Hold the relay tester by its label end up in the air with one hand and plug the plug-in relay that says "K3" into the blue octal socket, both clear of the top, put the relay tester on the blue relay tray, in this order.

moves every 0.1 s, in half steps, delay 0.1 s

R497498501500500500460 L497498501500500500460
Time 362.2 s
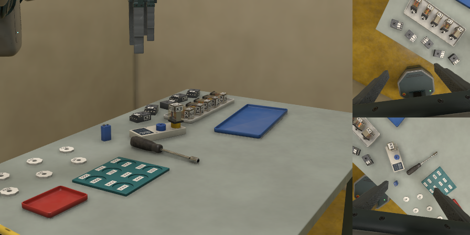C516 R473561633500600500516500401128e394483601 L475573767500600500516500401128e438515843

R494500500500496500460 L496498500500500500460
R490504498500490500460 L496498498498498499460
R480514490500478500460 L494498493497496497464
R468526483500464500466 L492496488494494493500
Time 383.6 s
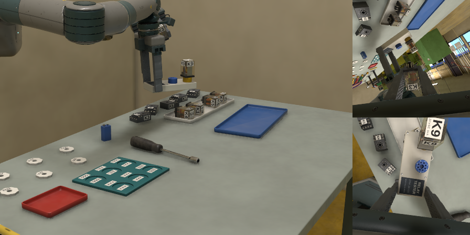C516 R483602704507600503546499411072e445540627 L491567736538521410590470532034e417579863

R519458631503508497500 L538490535448490532500e466570484
R515466601 L534496523459492526500e476562475
R508478564503504497500 L530512491474494515500e491552459
R503486534 L529530460e507542442
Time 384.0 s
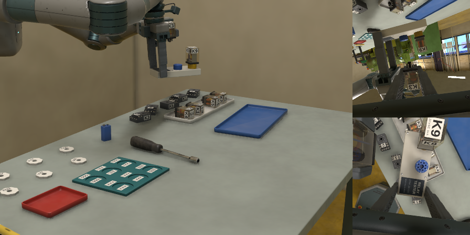C516 R486596724508600503542500409072e454538642 L497566741540503409591496540034e413589861

L531546435495498502500e518538425
R498496504501500498500 L532554422e522536416
L527548429e521530424
L520536446e515522441
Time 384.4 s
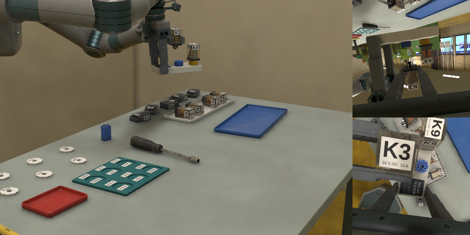C516 R486595727508600504542500409072e455538644 L502573732541500409591500541034e415594849

L510522470
L502510486500500500500
hold
hold
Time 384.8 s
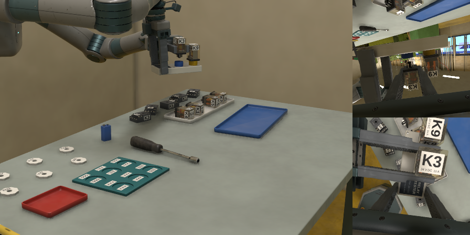C516 R486595727508600504542500409072e455538644 L505577727541500409591500541034e417596845

L497496501
R499496502
hold
hold
L496496500
R499496502 L496494500
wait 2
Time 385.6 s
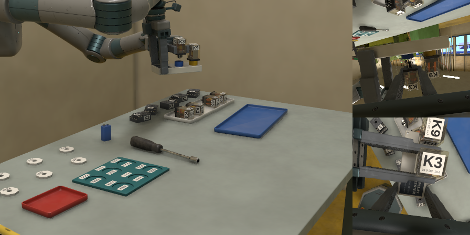C516 R486595727508600504542500409072e455538644 L505577726541500409591500541034e417596845

hold
L496502500
L494506500
L494510500
L494512500
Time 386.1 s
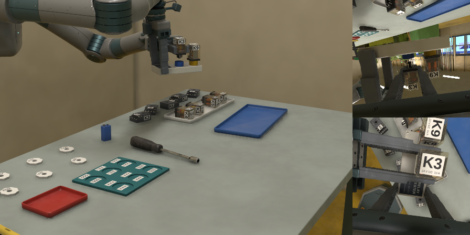C516 R487596727508600504542500409072e455538644 L504577726541500409591500541034e416597845

L496510500
L496510500
L497508501
L497508501
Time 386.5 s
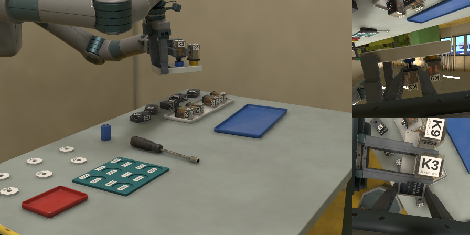C516 R487596727508600504542500409072e455538644 L504580726541500409591500541034e415598844

L497508501
L496506500
R499494502
hold
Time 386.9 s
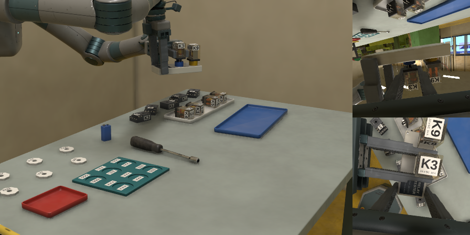C516 R486596727507600504542500409072e455538644 L504581726541500409591500541034e415599844

hold
R499492502500502496500 L496500500500500500510
L496500500500500500507
L496496505
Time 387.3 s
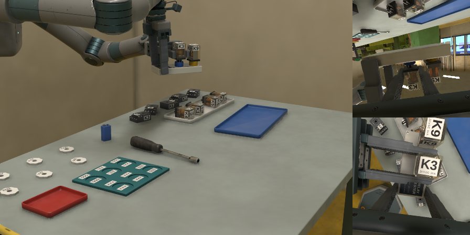C516 R487595727508600503541500409072e455538645 L504581726541500409591500541044e415599844

L491492518
L482488538
L464490576501502498500
L451492609502502494500
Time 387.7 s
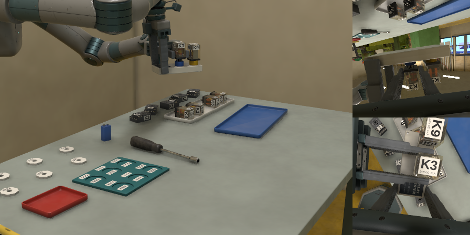C516 R487595727508600503541499409072e455538645 L503581729541500409591500541041e412599848

L444496620508502482500
L449498609515500463500
L462500577524500441500
L476504548535500421540
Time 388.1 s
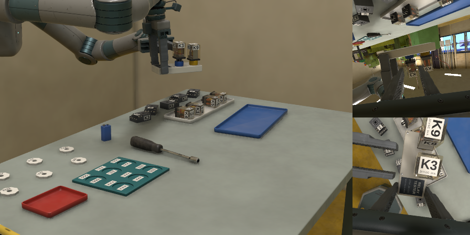C516 R486595727508600503541499409072e455538645 L495580746541500409590488541041e402602860

L485504526539502410540
L489504515542502403540
L491506511542502403540
L493506512543500401526e485522483
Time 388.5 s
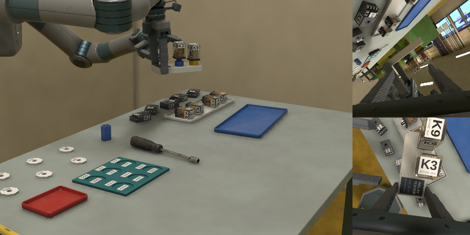C516 R487595727508600503541499409072e455538645 L493581751541500409573440532117e398606859

L493506512543500401500e485520485
L494504510542500403500e487520484
L496506500539500410500e494520478
L503504486533500421500
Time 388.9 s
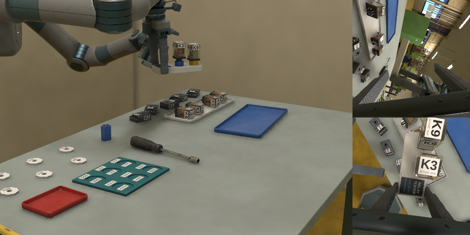C516 R486595727508600503541499409072e455538645 L492583753541500409532406514128e396609856

L518504451524500443500
L534500417515500463500
L547498385
L553498371
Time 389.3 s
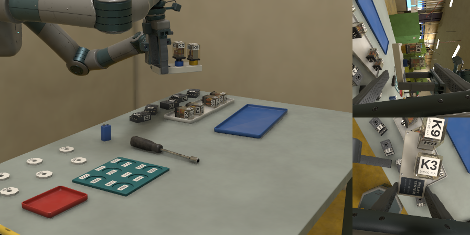C516 R486595727508600503541499409072e455538645 L496583745540499408502400502128e401611847

L547498387
L533498414
L520496452
L507496477
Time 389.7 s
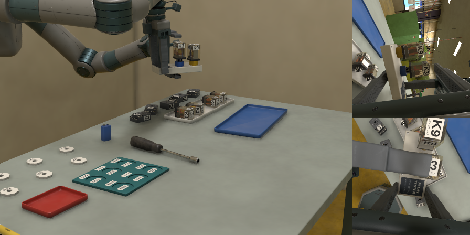C516 R487595727508600503541499409072e455538645 L503584728540499408500400501128e409610835

hold
hold
hold
hold
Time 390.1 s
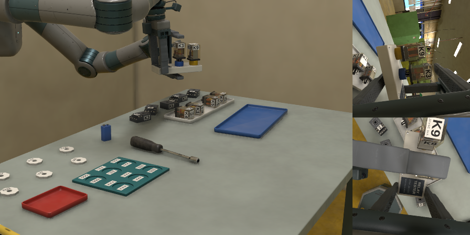C516 R487595727508600503541499409072e455538645 L504584726540500409500400500128e409609834

hold
hold
hold
R497496501
hold
hold
L497496501500500500480
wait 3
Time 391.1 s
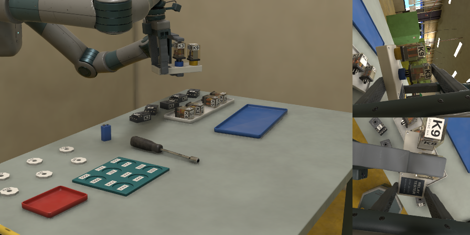C516 R486596727508600503541499409072e455538645 L504583727540500409500400500108e409609834

L497498501500500500489
L497500501
L496498500500500500486
L497500501
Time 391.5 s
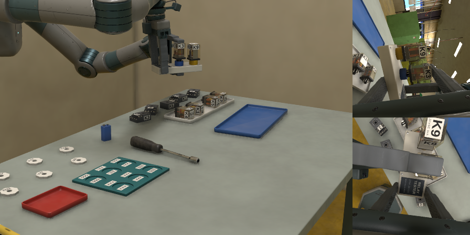C516 R486595727508600504541500409072e455538644 L504584727540500409500400500098e409609834

L497500501500500500474
hold
hold
R497498501
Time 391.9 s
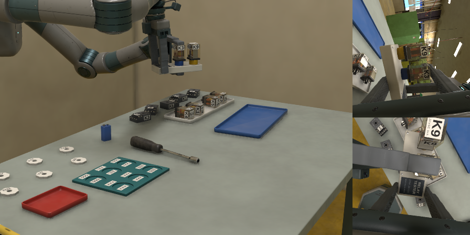C516 R486595727509600504541500409072e455538644 L504585727540499409500400500093e409610833

hold
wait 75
L496496500500500500531
hold
hold
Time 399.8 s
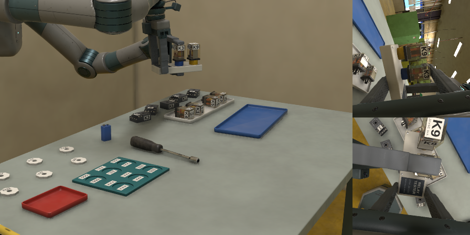C516 R486595727508600503541500409072e455538644 L504584726540499409500400501124e409610834

L497500501
L496500505
L491498518
L482498538
L466498572e467504560
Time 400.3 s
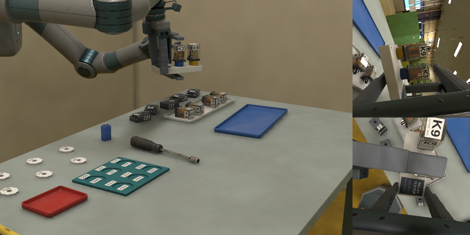C516 R486595727508600503541499409072e455538645 L503584728540500409500400500124e408610835

R500496500 L454498602
R506498496501498498500 L447494617
R517502485501494498500 L451488618
R540508465501488498500 L461474611
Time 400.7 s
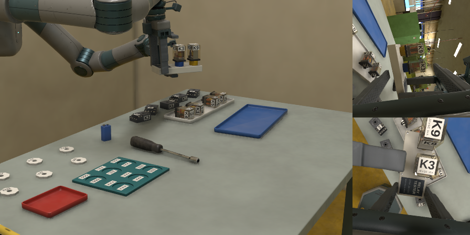C516 R487596727508600503542500409072e455538644 L497584742541500409500400500124e400611848

R566516445501482498500 L471466603
R588522424501476498500 L478460590
R603526413501472498500e485508472 L482462575
R611528405500470496500e491506481 L488472551
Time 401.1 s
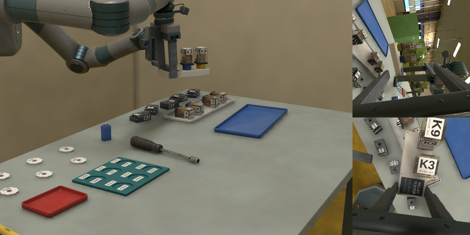C516 R499599717506600504552501415072e453540640 L493579759541500409500400500124e394608859

R613530404500470496500e494508489 L491482531
R614530402500468496500e500512500
R614530402500468496500e508508512
R614530402500468496500
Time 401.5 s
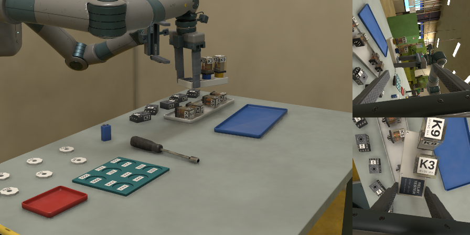C516 R515604704505600505564501424072e452541639 L492577763540500409500400500124e393607861

R613530404500468496500
R612530406500470496500
R608532406500470496500
R597538417500474496500
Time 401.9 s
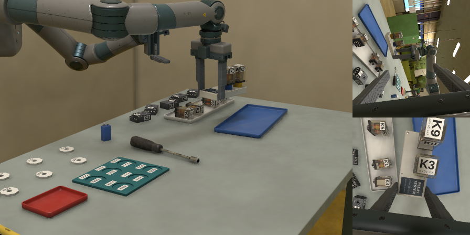C516 R533610689504600506577501436072e455542645 L492577763540500409500400500124e394608861

R584546428500476496500
R563556448500482496500
R538564466
R520558482500494496500
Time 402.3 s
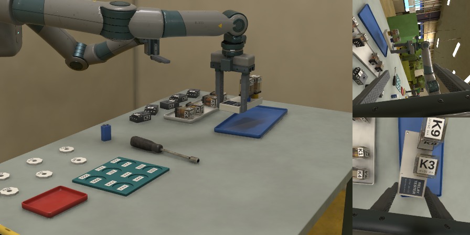C516 R546618678503600507584501446072e460546658 L492577763540500409500400500124e394608861

R508544492
R501526498
hold
hold
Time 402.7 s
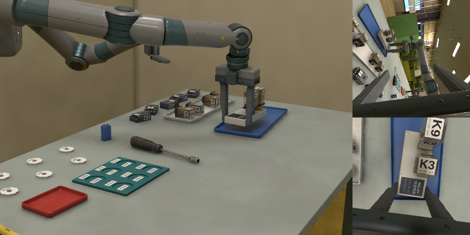C516 R548625676504600507585500447072e460549661 L492577763540500409500400500124e394608861

hold
hold
R497494503
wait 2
L498498499
hold
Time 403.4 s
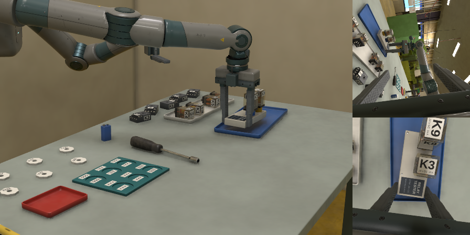C516 R548626676504600507585500447072e460549661 L492577763540500409500400500124e394608861

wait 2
R494496504503498499500
R493498506503496499500
R493508506
R494514504
R494516504
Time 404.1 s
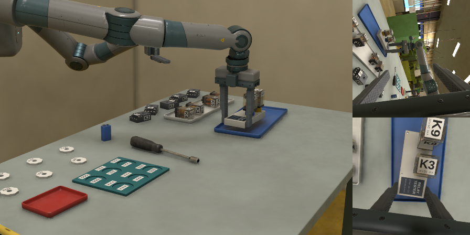C516 R548627677504600507586501448072e460550661 L492577763540500409500400500124e394608861

R495514502
hold
hold
hold
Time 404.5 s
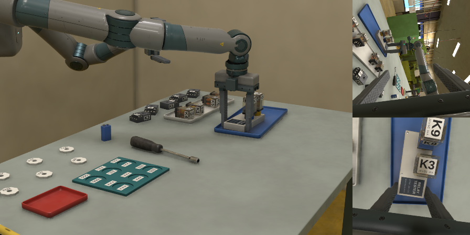C516 R548630677504600508586500449072e460551662 L492577763540500409500400500124e394608861

hold
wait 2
R493496501
hold
hold
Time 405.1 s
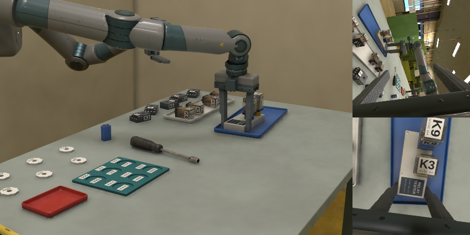C516 R547630677504600507586500448072e460551661 L492577763540500409500400500124e394608861

hold
hold
R495498502500498500513
hold
hold
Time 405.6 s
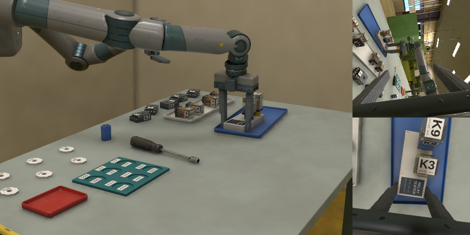C516 R547630677504600507586500449085e460551661 L492577763540500409500400500124e394608861

hold
R494490500
R494474500
R493446497
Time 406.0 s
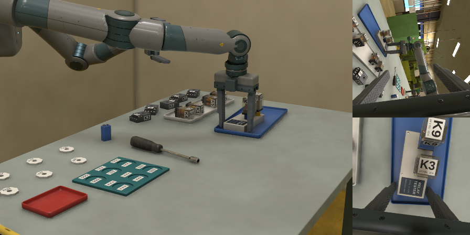C516 R547629677504600508586500449085e460551660 L492577763540500409500400500124e394608861

R492408494e500452478
R482380482e494440456
R465364464e482430428
R445362445
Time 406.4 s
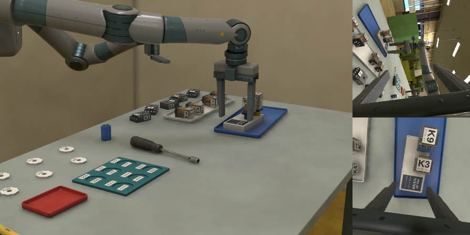C516 R546616676504600507586500449085e458543652 L492577763540499409500400501124e394608861

R427370425
R425388424
R436414435
R454444455
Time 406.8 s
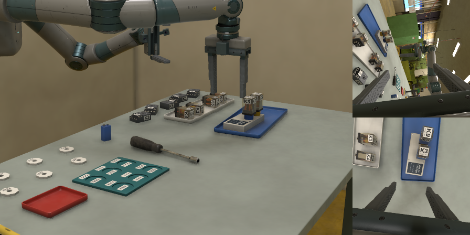C516 R537597665505600507586499449085e450535634 L492577763540499408500400500124e393608861

R473468476
hold
hold
hold
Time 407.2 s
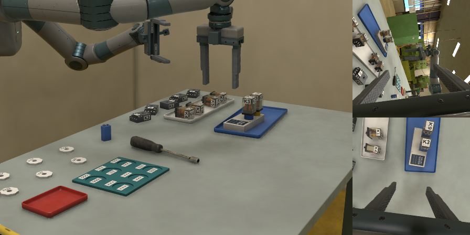C516 R532592660504600508586500449085e448534631 L492577763540500409500400500124e394607861

hold
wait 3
R498498504
hold
hold
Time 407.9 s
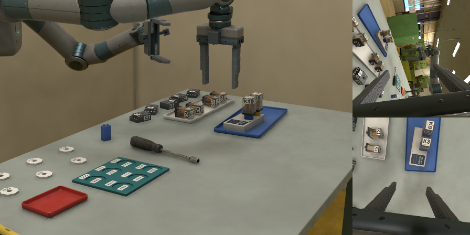C516 R533592660504600508586500449085e448534631 L492577763540500409500400500124e394607861

R499496502
hold
hold
hold
hold
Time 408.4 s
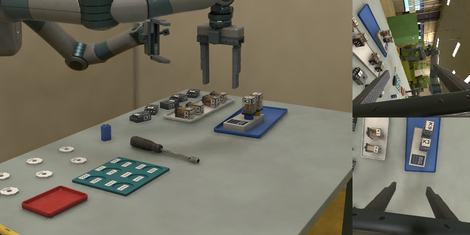C516 R533592661504600508586500449085e448533631 L492577763540500409500400500124e394607861

hold
hold
hold
hold
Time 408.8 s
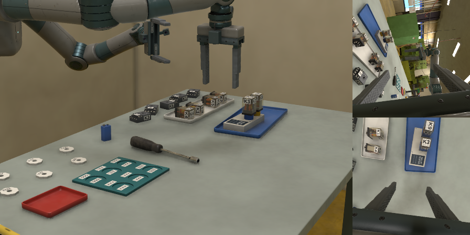C516 R533592661504600508586500449085e448533631 L492577763540500409500400500124e394607861

hold
hold
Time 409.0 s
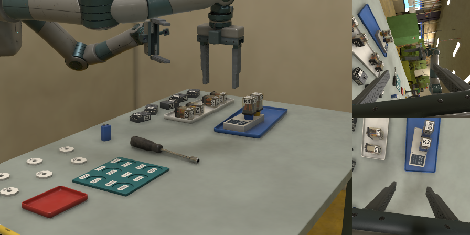C516 R533592661504600508586500449085e448533631 L492577763540500409500400500124e394607861

hold
hold
hold
hold
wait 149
done
